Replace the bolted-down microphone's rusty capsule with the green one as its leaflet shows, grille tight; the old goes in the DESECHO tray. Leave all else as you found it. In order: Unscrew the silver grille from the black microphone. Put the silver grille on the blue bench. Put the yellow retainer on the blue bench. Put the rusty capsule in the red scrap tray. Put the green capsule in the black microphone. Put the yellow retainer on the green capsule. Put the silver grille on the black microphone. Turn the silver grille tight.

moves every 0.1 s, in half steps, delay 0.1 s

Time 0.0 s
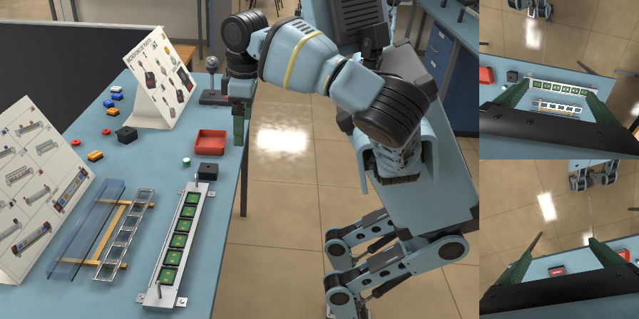C533 R560617621501600500486500401110e630579645 L503610452500600500486500401110e565578412

hold
B502502505
B506505516
B511511532
B516516547
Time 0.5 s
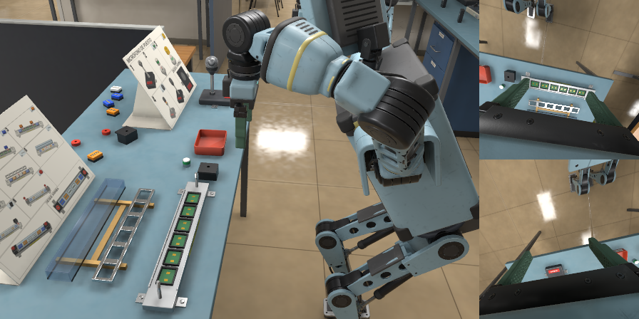C533 R553617617500600499491499400110e622579644 L505610445500600500491500400110e568578407

B520521559
B522524567
B523525571
B523524570
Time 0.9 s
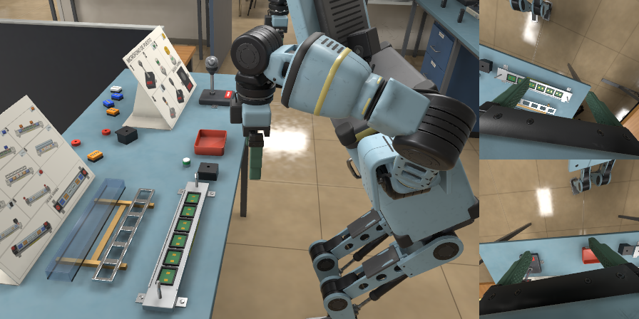C533 R526617592501600500510500400110e588579632 L511610414500600500510500401110e581578390

B521523565
B519520557
B515516546
B510510531
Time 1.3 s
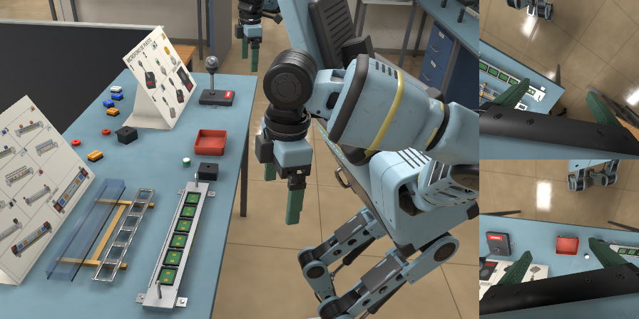C533 R506617566501600500527500404110e561579617 L522611388500600500527500404110e595578377

B504505514
hold
hold
hold
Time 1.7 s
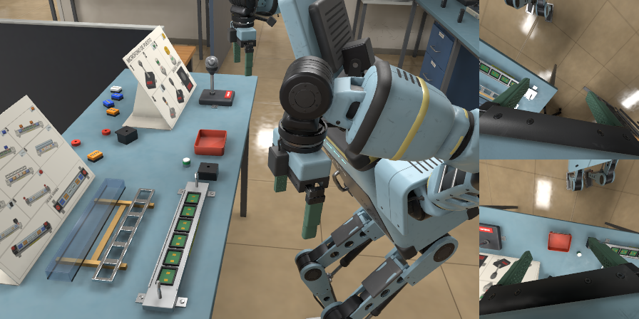C533 R504617563501600500529500404110e557579614 L524610385500600500530500404110e597578375

hold
hold
hold
hold
R497502511500516500500
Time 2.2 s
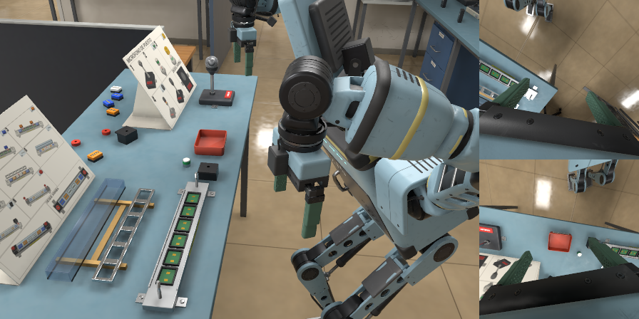C533 R504617563501600500529500404110e557579614 L524610385500600500530500404110e597578375

R490506524500536500496
R484510544500566500500e525498503
R478512561500590500497e535494499
R474512571499604501500e531500503
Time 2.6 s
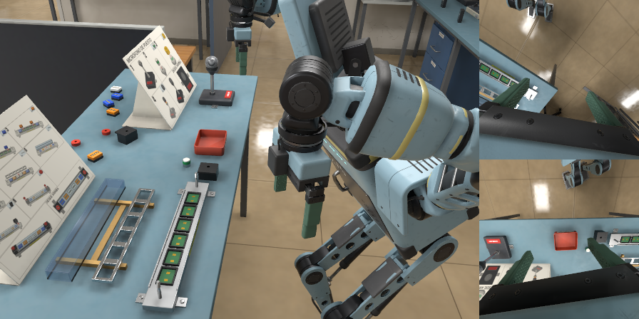C533 R502618569501600500494500400103e562579614 L524610385500600500530500404110e597578375

R473514575499612501497e521506507
R474516576500614500500e513512513
R473516575500614500497e510508507
R473516575500612500500e504510510
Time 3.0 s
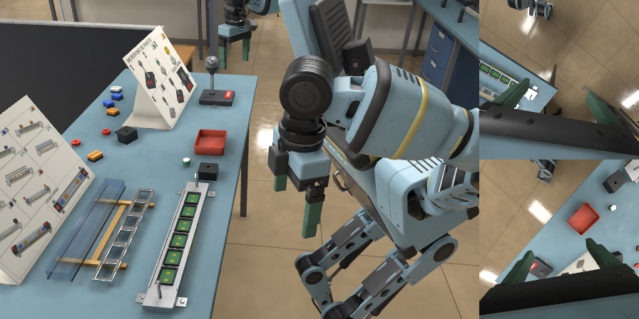C533 R496622585501600499422500437097e565581616 L524610385500600500530500404110e597578375

R473516575501612501497e504502501
R473516578501614501500e499504504
R473516575500614500497e494504503
R473516575500614500500e490506504
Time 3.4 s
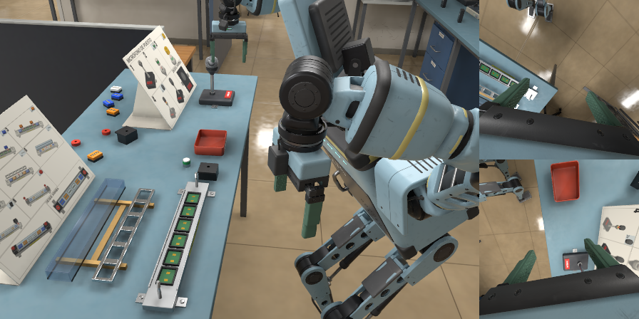C533 R491625602500600499401500516091e565582617 L524610385500600500530500404110e597578375

R473516575500614500497e487496496
R473514575501614501500e484502501
R473514575501612501497e480500497
R473518575499612501500e475490489
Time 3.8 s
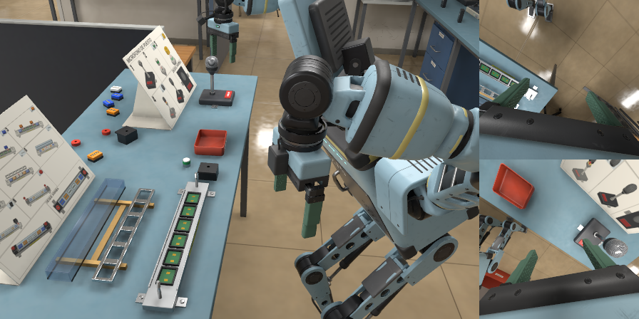C533 R485629618500600500447500585085e561582617 L524610385500600500530500404110e597578375

R473516575499614501497e470492487
R473514575500614500500e463496491
R471516573500612500497
R471516573501612501500
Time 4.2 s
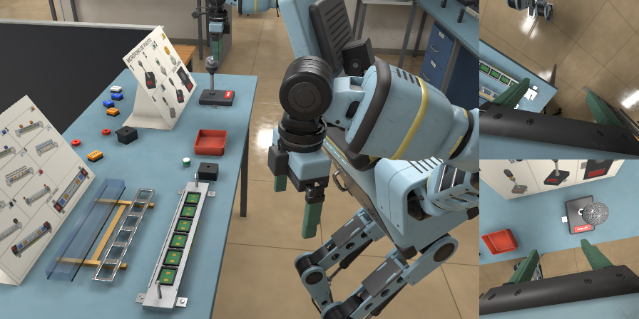C533 R480632634500600499529500596079e553581615 L524610385500600500530500404110e597578375

R471518573501612501500
R474518571499606501500
R477524562499594501497
R483534545501570501500
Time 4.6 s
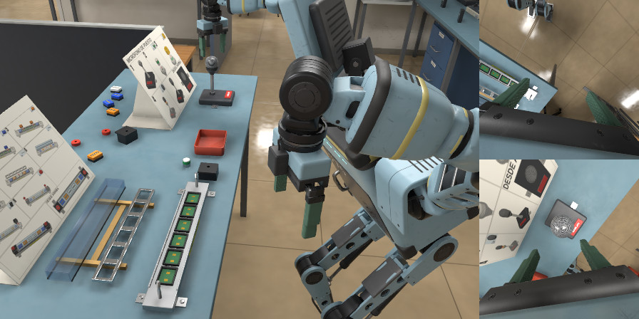C533 R475636650500600499589500546076e542584614 L524610385500600500530500405110e597578375

R488544528501542501500
R496550513500520500500
R499552504
R500540500
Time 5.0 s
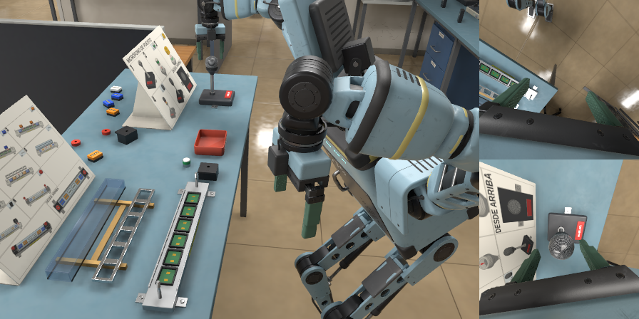C533 R473646655501600500598500519076e539587615 L524610385500600500530500404110e597578375

R500526500
R500512500
hold
hold
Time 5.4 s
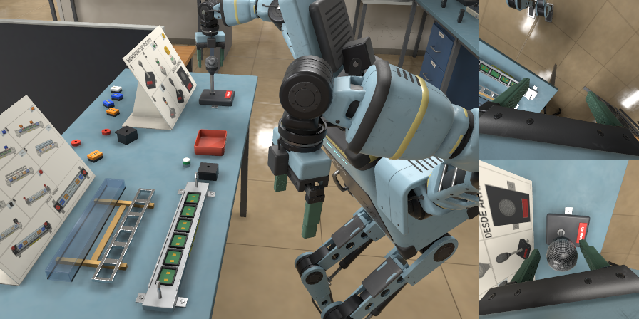C533 R473651655500600500598500519076e539588616 L524610385500600500530500404110e597578375

R501500499
R504502499
R507504499
R506504497
hold
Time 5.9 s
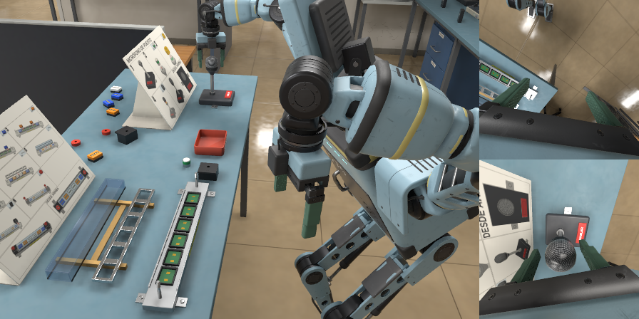C533 R474651654500600500598500520076e541587616 L524610385500600500530500404110e597578375

hold
R500500500500500500463
hold
hold
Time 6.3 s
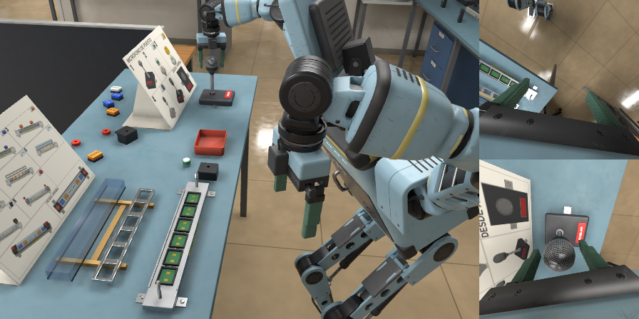C533 R474652654500600500598500520060e541587616 L524610385500600500530500404110e597578375

hold
R500500500500494500490
R500500500500466500490
R500498500500432500490
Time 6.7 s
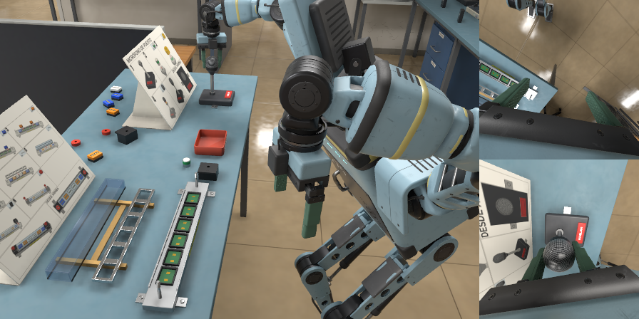C533 R474652654500600500597500524050e541588617 L524610385500600500530500404110e597578375

R501498501503408500500
R501498501503396500500
R501498501501394499500
R501498501501394499500
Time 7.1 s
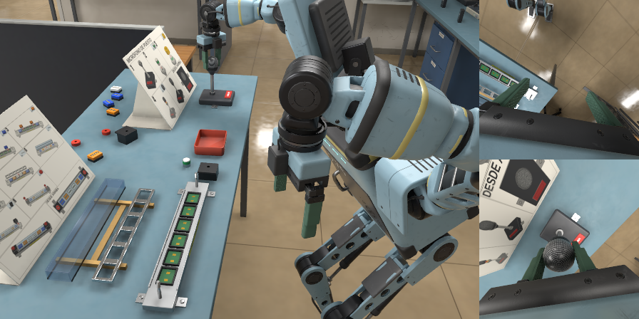C533 R474652654500600500560500580050e544592621 L524610385500600500530500405110e597578375

R501496501503394500500
R503496503503394500500
R503496503503394500500
R503496503504392499500
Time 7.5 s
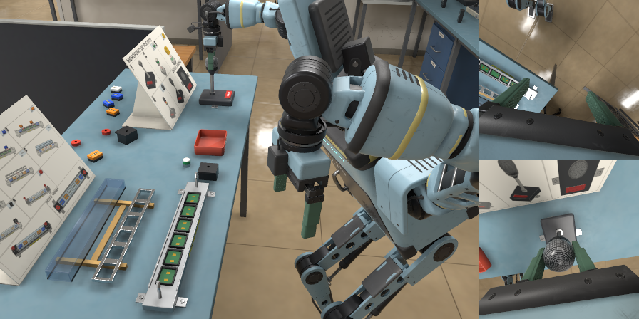C533 R474651654500600499486501599050e545597624 L524610385500600500530500405110e597578375

R503496503506394500500
R503496503504394501500
R503496503503394500500
R503496503503394500500
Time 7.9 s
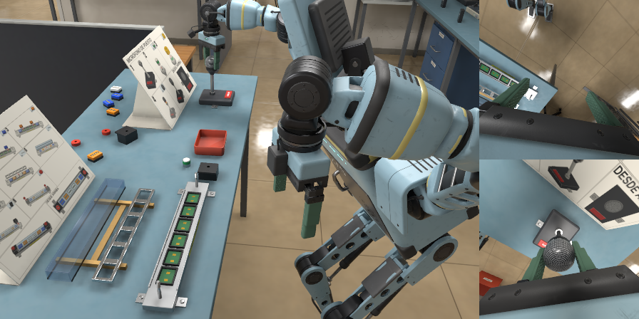C533 R474651654500600499426501567050e546600626 L524610385500600500530500405110e597578375

R503494503503394500500
R504494504503394500500
R504494504504394501500
R504494504504398501500
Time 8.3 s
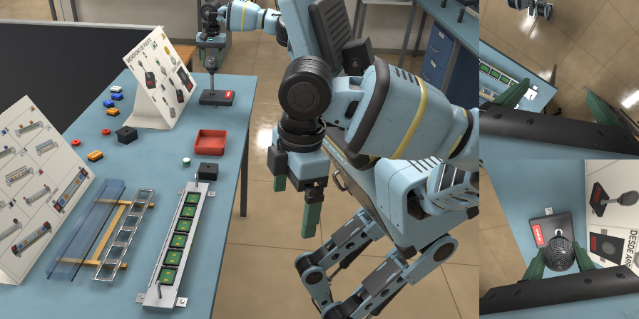C533 R474651654501600499401500485050e546605629 L524610385500600500530500405110e597578375

R504494504503416500500
R504494504501438499500
R504494504500468500500
R504494504500490500500
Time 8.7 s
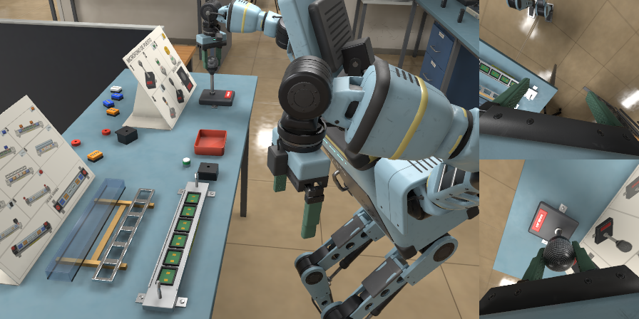C533 R474651654500600499424500435050e546607630 L524610385500600500530500405110e597578375

hold
hold
R504494504501508501513
R504494504500518500500
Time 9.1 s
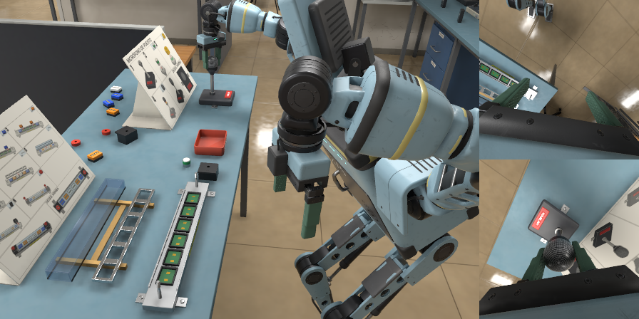C533 R474651654500600499425500433050e547607630 L524610385500600500530500404110e597578375

R503494503500544500500
R500500500500574500500
R499502499499594501500
R500502497497604500500
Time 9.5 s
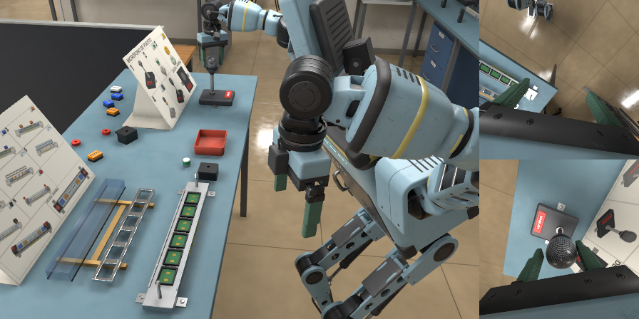C533 R474650655500600501405500468063e547605629 L524610385500600500530500404110e597578375

R500502500497608500500
R500500500499608501500
R499500499499608501500
R499500499499608501500
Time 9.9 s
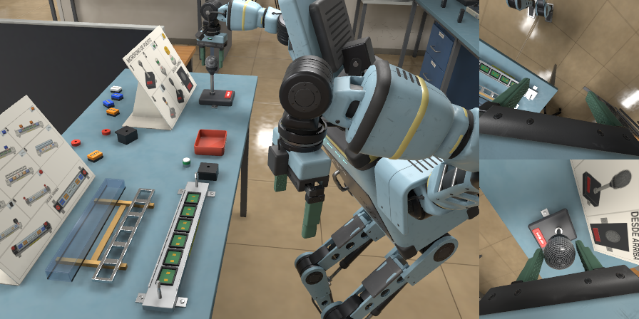C533 R474651654500600500411500545063e546601627 L524610385500600500530500404110e597578375

R500500500499608501500
R500500500499608501500
R500500500499608501500
R500500500499610501500
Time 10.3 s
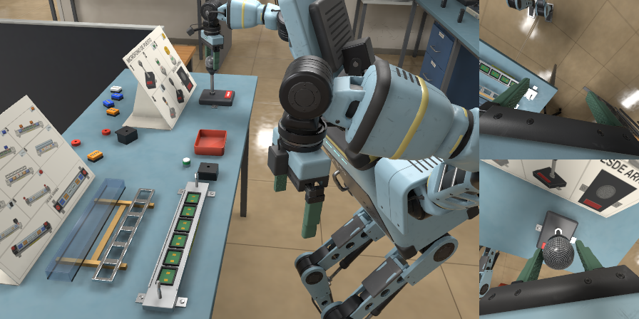C533 R474651654500600500471500596063e546596624 L524610385500600500530500404110e597578375

R499500499499608501500
R499500499499608501500
R500502500499610501500
R500500500497608500500
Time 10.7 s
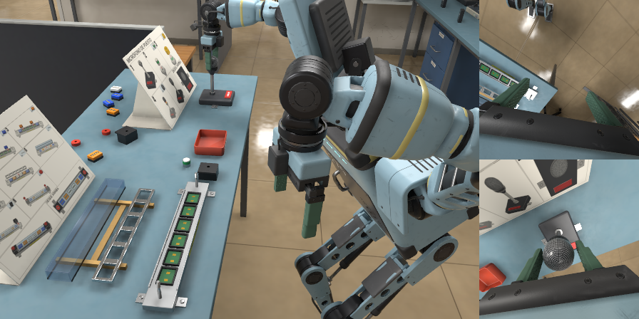C533 R474651654500600500549500587063e544591621 L524610385500600500530500404110e597578375

R500500500497608500500
R497500500499608501500
R499500499499608501500
R500500500499610501500
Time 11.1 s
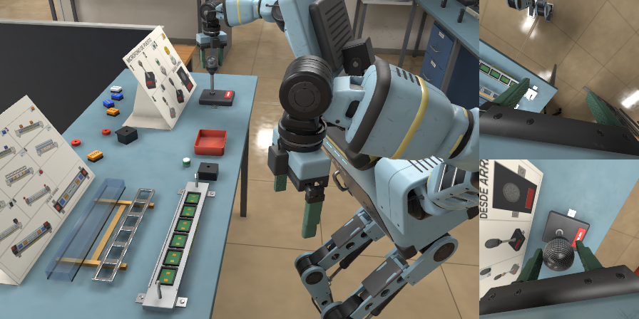C533 R474651654500600500597500525063e541587616 L524610385500600500530500404110e597578375

R500502500499608501500
R499502499499608501500
R499500499497608500500
R500500500497608500500
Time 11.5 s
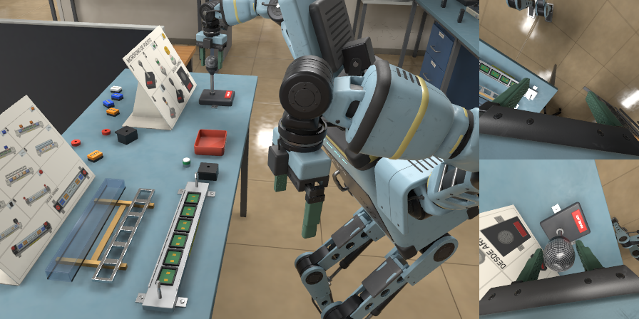C533 R474651654500600500585500447063e537583611 L524610385500600500530500404110e597578375

R500500500499608501500
R500502500499604501500
R499500499500586500500
R500500500500562500475
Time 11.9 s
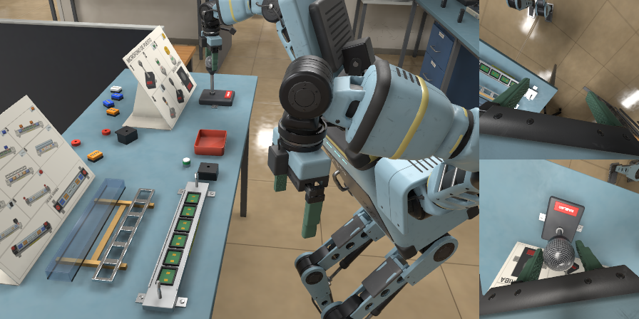C533 R474651654500600500523500403063e532581605 L524610385500600500530500404110e597578375

R500500500499536501500
R500500500499512501460
R499500499500470500460
R500500500501430499490
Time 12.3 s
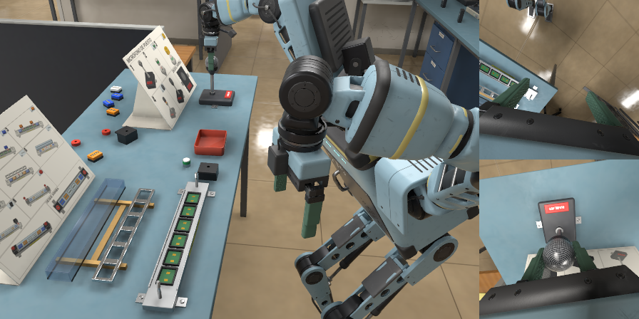C533 R474651654500600500503500400051e532580604 L524610385500600500530500404110e597578375

R500498500501404499490
R500498500501394499490
R500498500503390500500
R501498501503390500500
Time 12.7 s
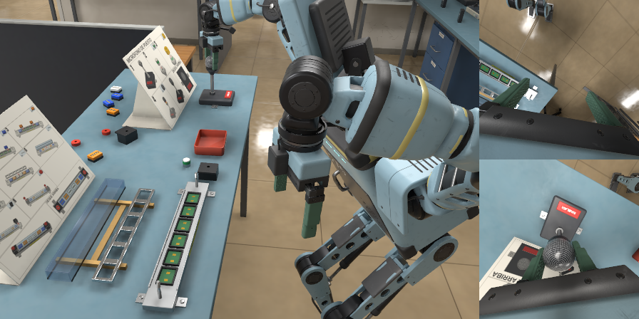C533 R474651654500600499567499426051e536583610 L524610385500600500530500404110e597578375

R501498501503390500500
R500496503503390500500
R500496503503390500500
R500496503503390500500
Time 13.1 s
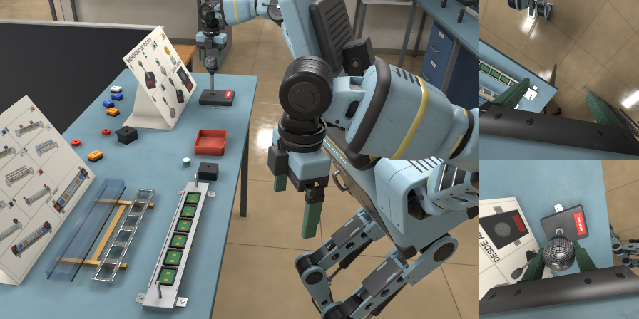C533 R474651654501600499600499499051e540587616 L524610385500600500530500405110e597578375

R500496503503390500500
R500496503503390500500
R500496503503390500500
R500496503503390500500
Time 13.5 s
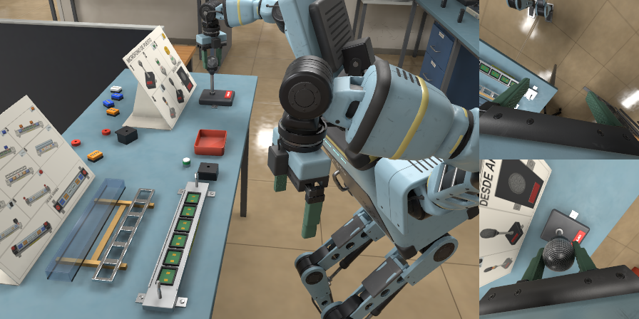C533 R474651654501600500576500565051e543590619 L524610385500600500530500404110e597578375

R500494503503390500500
R500494503503390500500
R500494503503388500500
R501494501503388500500
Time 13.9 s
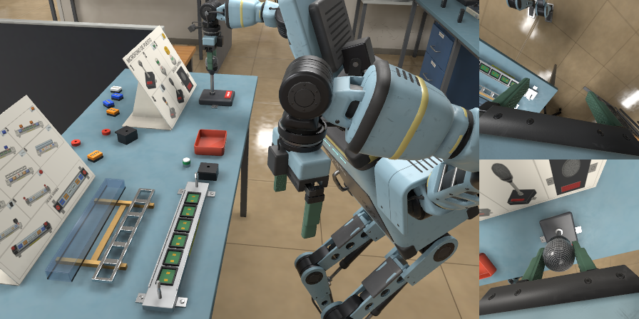C533 R474651654500600500494500600051e545596624 L524610385500600500530500404110e597578375

R503494503503390500500
R503494503503390500500
R503494503503390500500
R503494503503390500500
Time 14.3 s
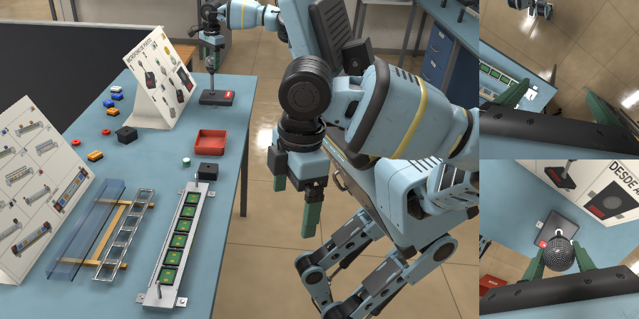C533 R474651654500600499423501563050e546601627 L524610385500600500530500405110e597578375

R503494503503390500500
R503494503504390501500
R503494503504390501500
R504494501503394500500
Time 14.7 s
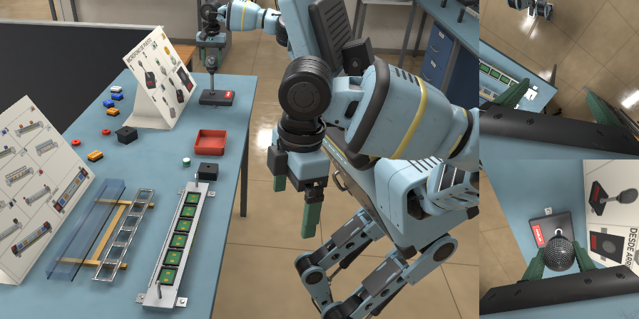C533 R474651654500600500401500487051e546605629 L524610385500600500530500405110e597578375

R504494501501412501500
R504494501501438501500
R506494503500466500500
R506494503500488500500
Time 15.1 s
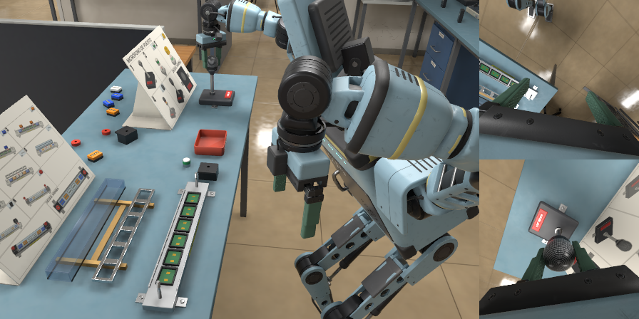C533 R474651654500600500424500435050e546607629 L524610385500600500530500405110e597578375

hold
hold
R506494503500506500512
R506494503500518500500
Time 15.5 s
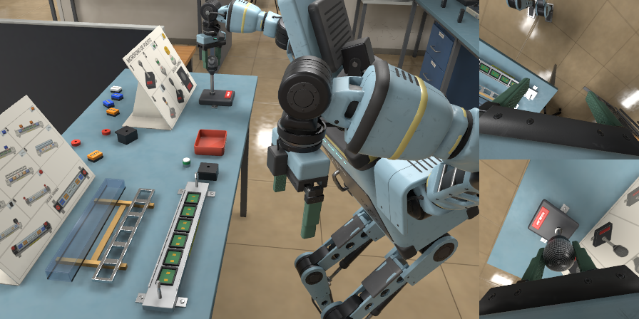C533 R474651654500600500425500434054e546607629 L524610385500600500530500404110e597578375

R504494501500546500500
R499500499500574500500
R499502499499594501500
R499502499499604501500
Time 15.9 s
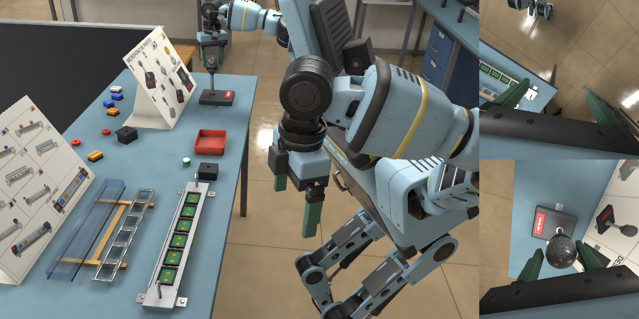C533 R474650654500600500403500477062e547604629 L524610385500600500530500404110e597578375

R500500500499608501500
R500500500499608501500
R499502499497608500500
R500500500499608501500
